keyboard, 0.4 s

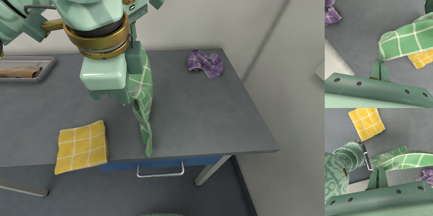R -76 217 199, -2 99 15, -8 -15 99, 3. L -89 223 407, -2 99 14, -58 11 -81, 2. Base. Head 0 52. Camera 1322, 0 79 61, 100 0 0

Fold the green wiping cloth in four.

R> d43 f42 w4 k3 z3 L> d42 f41 w2 k3 x2
